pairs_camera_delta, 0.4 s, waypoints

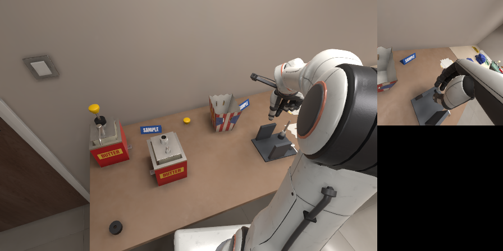R 374 -51 817, -1 70 72, 65 -54 53, 17, tips 21 47 176, 34 86 178, 9 86 178, -14 57 94, -31 55 85. Base. Head -4 47. Camera 1565, 0 -68 -73

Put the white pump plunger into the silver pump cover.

position x=+107 y=+6 z=+44 rotation rx=+0.8 ry=+0.8 rz=+1.1 grip=+1 thumb thumb_x=+0 thumb_y=+0 thumb_z=+0 index index_x=+0 index_y=+0 index_z=+0 middle middle_x=+0 middle_y=+0 middle_z=+0 ring ring_x=+0 ring_y=+0 ring_z=+0 little little_x=+0 little_y=+0 little_z=+0 | base forward=+0 left=+0 turn_left=+0.0
